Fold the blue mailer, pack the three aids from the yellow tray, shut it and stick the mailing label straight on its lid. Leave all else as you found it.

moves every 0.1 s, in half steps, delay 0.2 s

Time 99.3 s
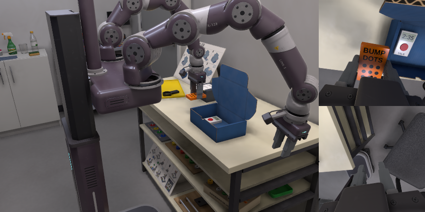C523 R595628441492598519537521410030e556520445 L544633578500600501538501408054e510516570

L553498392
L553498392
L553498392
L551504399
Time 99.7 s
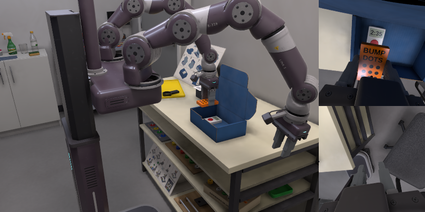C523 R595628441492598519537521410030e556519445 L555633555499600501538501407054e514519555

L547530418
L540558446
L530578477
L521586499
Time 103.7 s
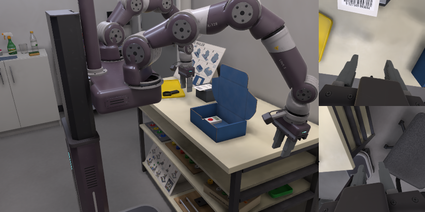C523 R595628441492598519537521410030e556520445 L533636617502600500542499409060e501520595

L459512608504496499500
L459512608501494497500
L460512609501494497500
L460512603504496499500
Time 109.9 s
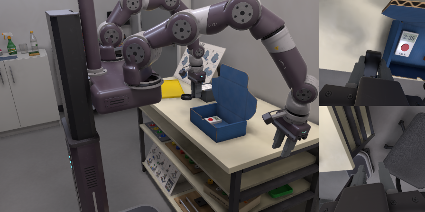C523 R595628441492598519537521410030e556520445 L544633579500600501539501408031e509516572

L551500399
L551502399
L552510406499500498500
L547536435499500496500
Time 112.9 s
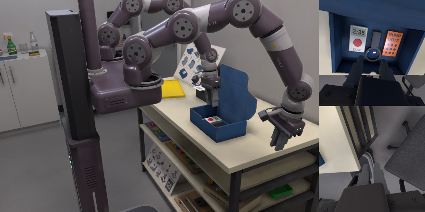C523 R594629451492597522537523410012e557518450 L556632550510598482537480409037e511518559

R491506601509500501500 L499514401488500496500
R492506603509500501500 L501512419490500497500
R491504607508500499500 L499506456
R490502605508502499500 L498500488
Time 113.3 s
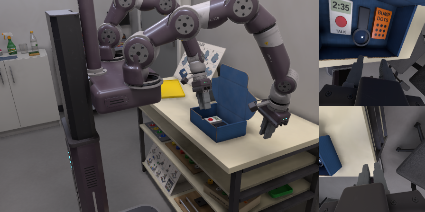C523 R592630473491596526537528411012e558518462 L549632536516592463535460415037e506519557

R490502591508502499500
R493502570508500499500
R496500537
R498498513
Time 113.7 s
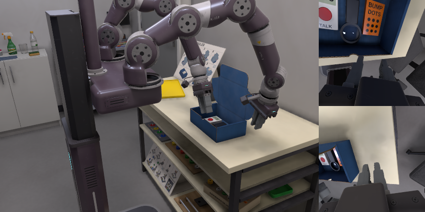C523 R591631494492595531537532413012e559518474 L549633531516591461535458416037e506520554

hold
hold
hold
hold
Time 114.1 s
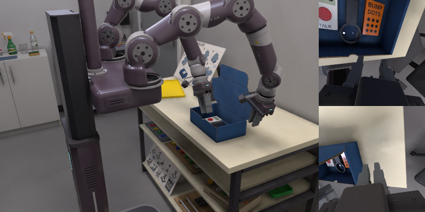C523 R591632499492594533537534414012e559519476 L549633530516591461535458416037e506521554

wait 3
R518498509 L501510496500500500475
R543498519 L503524490
R567498527 L506536487
R576498535 L506540487
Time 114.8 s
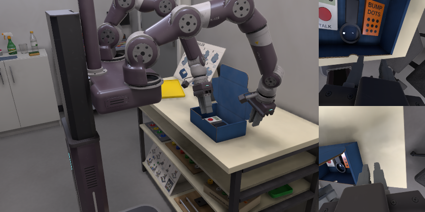C523 R592632500492594534537534414012e559520476 L549634530516591461535458416023e506521554

R562498548 L504536492
R540496558 L499526498
R506494566 L496522499
R480494564
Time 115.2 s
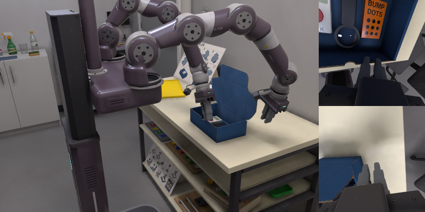C523 R607632507491594533537534414012e562529480 L551641528516591461535458416012e508528552

R466496548
R464498523
R470502494502500499500
R476504474506500500500 L493520498
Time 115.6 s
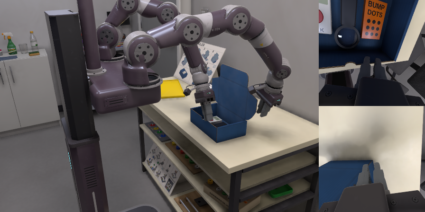C523 R604631519492594533537534414012e561529488 L551641528517591461534457416011e509529552

R470506475513500502500
R464504487517502500500
R456502501522502501500
R452500513522500501500
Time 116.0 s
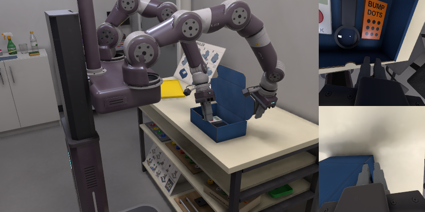C523 R598632517492592538537538415012e560526485 L551641528517590461534457416011e509529552

R454500525523500500500
R454500533523500498500
R446504532523502498500
R439508532523502498500
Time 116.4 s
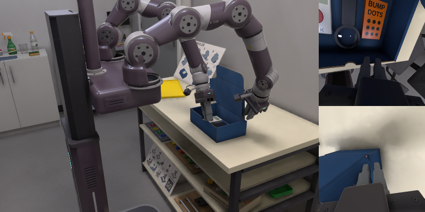C523 R590632518493585552536550422012e559524482 L551641528517591461534458416011e509529552

R458508538522500496500
R484506546522500496500
R507502549520500497500
R514496546518500498500
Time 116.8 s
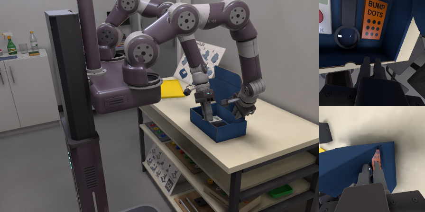C523 R580634525496576565537561430012e558526483 L551641528517591461534458416011e509529553

R512484547512502498500
R510476545506502500500
R512480534
R515492518
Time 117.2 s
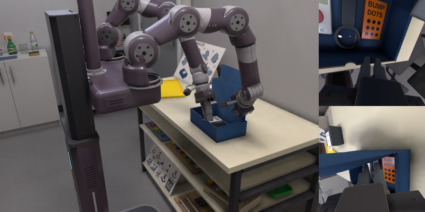C523 R582633534498568573538569438012e558530486 L551641528517591461534458416011e509529552

hold
R503502497 L494516500
R490512472497500499500 L490494508
R477524447492498501500 L486470522
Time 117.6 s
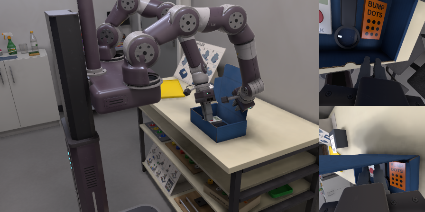C523 R584631539497567574537569438012e558529488 L551641528517590461534457416011e509529552

R469516435484498502500 L486452550
R463502432476498504500 L487446577502500499500
R450494437476498504500 L490466597504500501500
R435496442479496505500 L494486610504500501500
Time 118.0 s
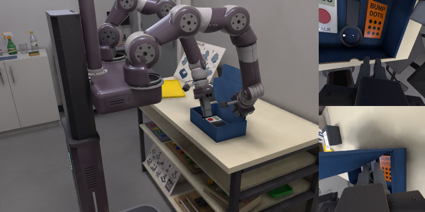C523 R581634530497571570537566435012e558529484 L550636533517591461535458416012e506523556

R420498460479496507500 L496498616504500501500
R412498486477496508500 L497498618506498500500
R418498531479496507500 L496498616506498500500
R428498572481496507500 L496498616506500500500
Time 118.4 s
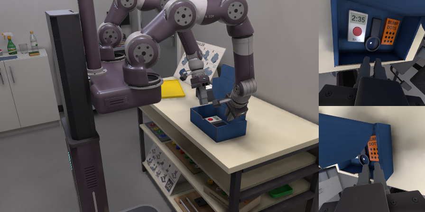C523 R569633518493581558536557426012e555520481 L549632554517591463535460415012e505520569

R435498593483496506500 L497500618506500500500
R440500593485496505500 L499500617508498499500
R443504590487498507500 L509498611
R446512583489498506500 L527498601506500500500
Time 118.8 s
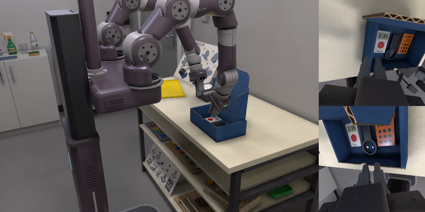C523 R554633530488588546535547419012e547515497 L549632578517593466535463414012e504521582

R464530559 L553498579
R480546534498498501500 L577498556
R492544513 L585498525502498499500
R496534501 L580496499
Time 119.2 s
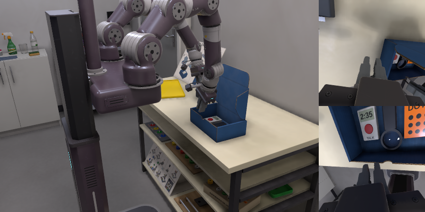C523 R543637547484591539535542416012e539517513 L555632599517594469535465413012e505528592

R497522497 L559492464
L538494440
L515496442
L495496457
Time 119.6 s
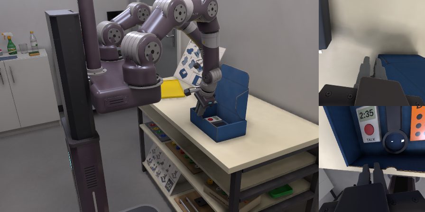C523 R543641549484591539536542417011e539522515 L571631599517594470535466413012e511537591

L492496477
hold
hold
L500498500
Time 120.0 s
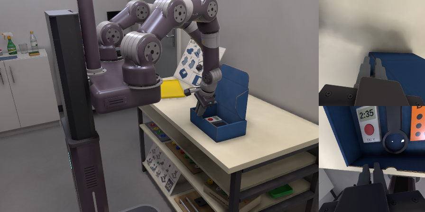C523 R543641549484591539536542417011e539522515 L572631590518594471535466413012e512534586

hold
hold
L501498497
hold
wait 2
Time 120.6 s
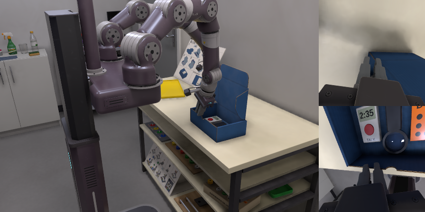C523 R543641549484591539536542417011e539522515 L572631590518594470535466413012e512533585

L487504505499500498500
L472508510496500495500
L462506501490498491500
L463504485487498488500
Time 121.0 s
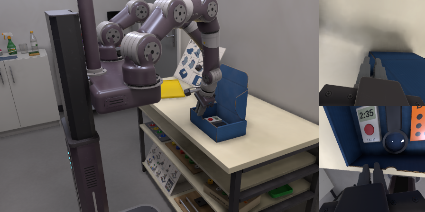C523 R543641549484591539535542417011e539522515 L570631590519593470535465413012e512533586

L470502468485500486500
L477502457485500486500
L486502448484500484500
L491502444486500484500
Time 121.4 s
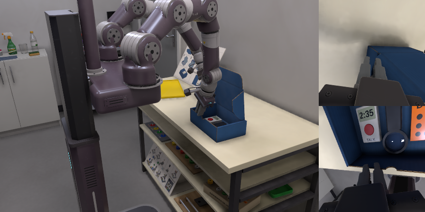C523 R543641549484591539536542417011e539522515 L564632587528588462532454417012e507530588

L486504437485500482500
L481508433485498482500
L496508442485498482500
R497520499 L520506455488500483500
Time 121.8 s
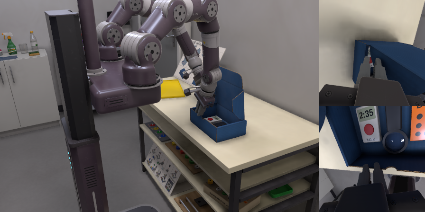C523 R543641549484591539535542417011e539522515 L561633576539580454526442423011e504530586

L538502470488500483500
L543500477488500485500
L543488478492500490500
L541476477
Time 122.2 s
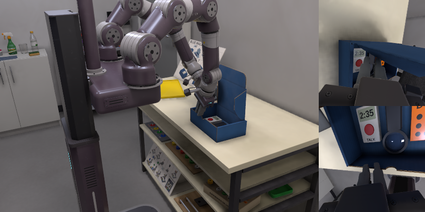C523 R543641549484591539536542417011e539522515 L565634568549570448519433429012e503535583

L533480484
L523492498499498498500
L512498504
R497516497 L502500506500500500500
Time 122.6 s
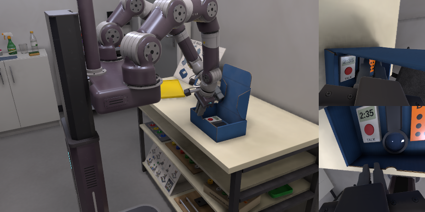C523 R543641549484591539536542417011e539523515 L572631564551567446517431430012e505537581

R500492489 L474514511503500503500
R508468476 L445524519505500507500
R527454450504500501500 L430514525509502514500
R541456424509500501500 L426498524515504518500
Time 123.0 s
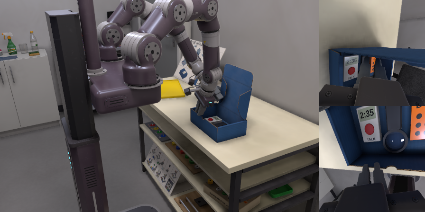C523 R543640548484591539535542416012e539522515 L570633566550568447519431430012e505537581

R552474406513502502500 L426476518524508515500
R556492400513502502500 L427458511533514510500
R560502400515500501500 L426440507540522505500
R563508408514500504500 L430426506544530504500
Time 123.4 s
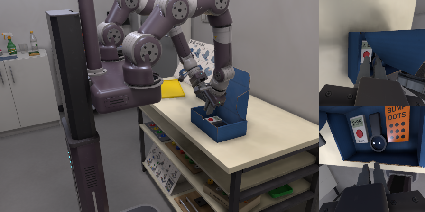C523 R553633532484588545534548419012e545515501 L555631571541579455522443421012e500529583

R560518434512498509500 L453416500546536503500
R551526463508498512500 L481410494545542501500
R531522485 L501408491543548502500
R511508494501500502500 L512412492540550501500
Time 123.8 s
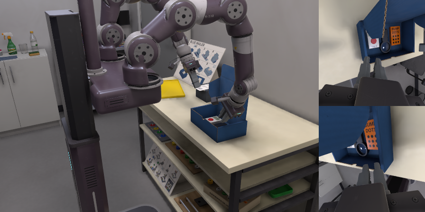C523 R565635516479582553533557425012e556521482 L544615572533591474503472404012e490508574

L519422489539552497500
L526432484536552494500
L536440483532554493500
L543446483530554494500
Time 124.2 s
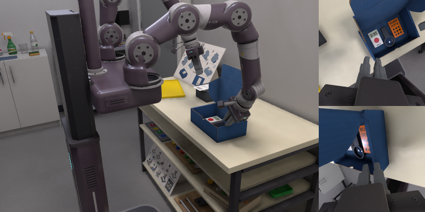C523 R568637515477581554531559425012e558526480 L546598570528596491468500405012e486492566

L549450483529554492500
L559452481529556492500
L573462479525554493500
L586474480521550495500
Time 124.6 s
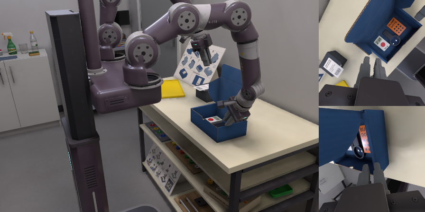C523 R568637515477581554531559425012e558526480 L556587566532595500435522427012e485487560

L590486483518544496500
L582494486511536496500
L550498491505520496500
L516498497
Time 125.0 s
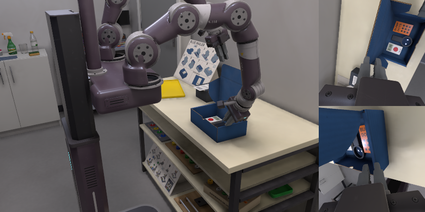C523 R568637515477581554531559425012e558526480 L574582562535594503415533458012e494491558

R496498501
hold
L498498501500500500500
hold
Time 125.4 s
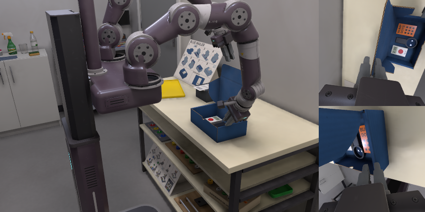C523 R568637515477581554532559425012e558526480 L579582561536593502413534464012e498494557

R499510503 L502502499500500500534
R499526503 L503508497
R497536503 L505520496
R497534503500502500500 L503534497
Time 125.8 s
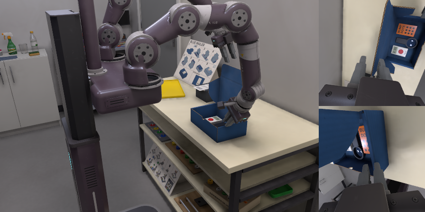C523 R568639515477581554532559425012e559526480 L579583561536593502413534464042e498494557

R498524501 L499544498
L496546501
L499548503
L503548501
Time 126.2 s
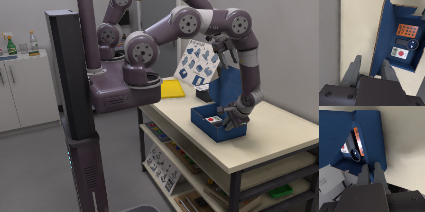C523 R568643515477580555531560426014e560532480 L580590560536593502413534464046e501498557

L502536499
L500516500
hold
hold
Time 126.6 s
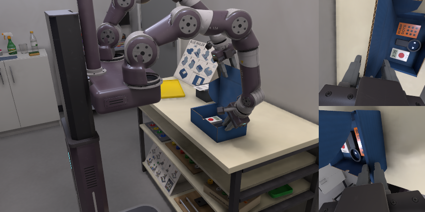C523 R568643515477580556531560427014e560532479 L580599560536593502413534464046e504503557

hold
hold
L503500501
hold
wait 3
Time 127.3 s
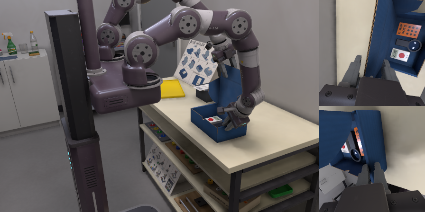C523 R568643515477580556531560427014e560532479 L580599560536593502413534464046e505503557

L500500500500502500500
hold
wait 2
L496500499500500500462
L490500497
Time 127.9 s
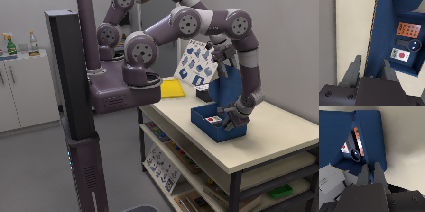C523 R568643515477580556531560427014e560532479 L580599560536593502413534464046e505503557

L490500495499500504500
L492500496499500504500
L497502497501502491500
L499504498504504475500
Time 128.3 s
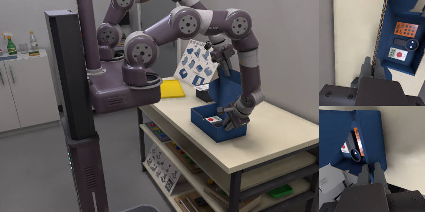C523 R568643515477580556531560427014e560532479 L578599560534594501413532464008e504503557

R498516501 L502504493503506467500
L502506493503506461500
L505510496508508451500
L506512494512510438500
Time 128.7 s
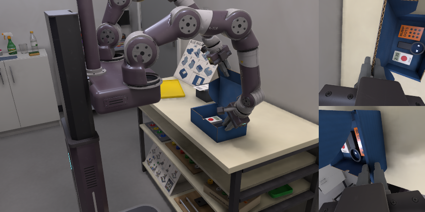C523 R568643515477580556531560427014e560532480 L577599559549587502418547466009e501501557

L508516493517512435500
L510518492517514433500
L513520495519512434500
L514522497522508435500
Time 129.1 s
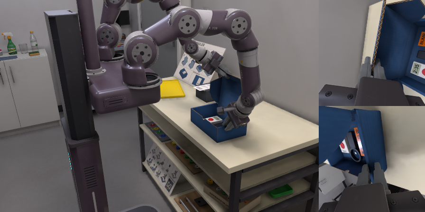C523 R568643515477580556531560426014e560532480 L578601559581558504444580477008e497506556

L512522498526506436500
L511522500526504436500
L509520501522502443500e562622501
Re503508508 L507518502519500453500e558606503
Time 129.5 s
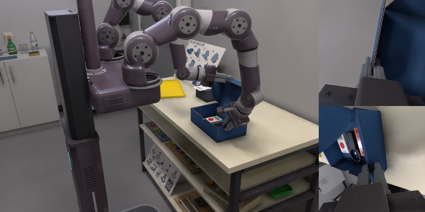C523 R568643515477580556531560426014e560532480 L581605559599515505485599494008e503527556

L504512501513498470500
L502504499504500488500
L498492494491502518500
L493484492481502547500
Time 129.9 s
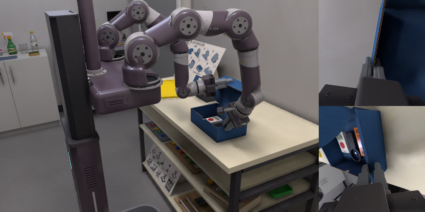C523 R568643515477580556531560426014e560532479 L582608560599487506513599506007e512548556

L487480492474500564500
L485480493474498564500
L489486493483498542500
L495494498494498519500
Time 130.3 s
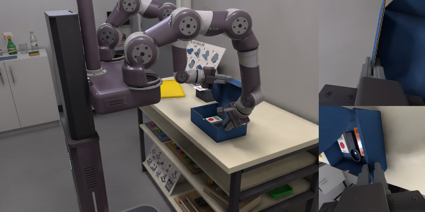C523 R568643515477580556531560426014e560532479 L580605559598521505480598491008e509530556

hold
hold
hold
hold
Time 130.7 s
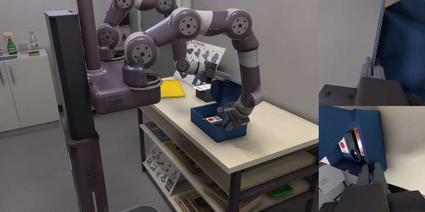C523 R568643515477580556531560426014e560532479 L578604558594534504467593486007e506518556

hold
L499498496496498512539
L492492496490498527500
L477482495487496536500
L461472497488494538500
L447456495492496531500
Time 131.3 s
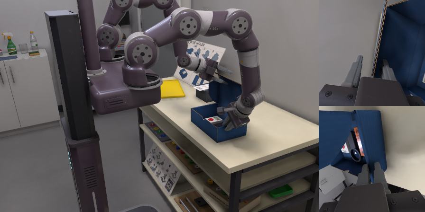C523 R568643515477580556531560426014e560532479 L577603558589545504456588482046e504513555

L444448497494498525500
L468452494491496535500
L498462494489494546500
L518474496489494548500
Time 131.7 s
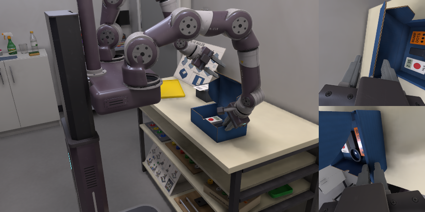C523 R568643515477580556531560427014e560532479 L566593556577564503439575475046e493496555

L520486503496492542500
L522494509498492537500
L529504515503490537500
L540518522508490540500
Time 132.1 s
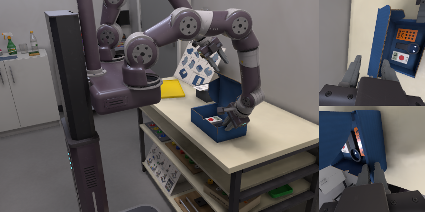C523 R568643515477580556531560426014e560532480 L569589556553585501420551468046e491489555

L541522526509490537500
L536522523507492532500
L520512514505496520500
L506506506
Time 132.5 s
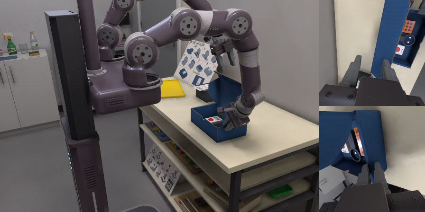C523 R568643515477580556531560426014e560532480 L577591560528596507411529464046e502496555

hold
hold
hold
hold
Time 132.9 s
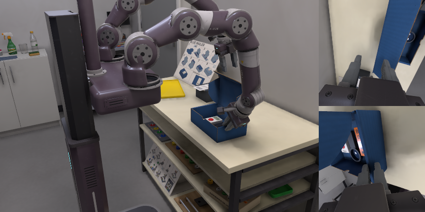C523 R568643515477580556531560427014e560532479 L578593561522597509410524463046e507501556

hold
hold
L500500500
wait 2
L493528498
L489552498
L489550500499500503500
L491536499
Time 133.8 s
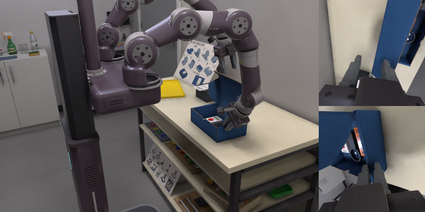C523 R568643515477580556531560427014e560532479 L577597561522597509410524463046e507502555

L494530500498500505500
L490528497496500508500
L476532492497500510500
L461536484497500510500
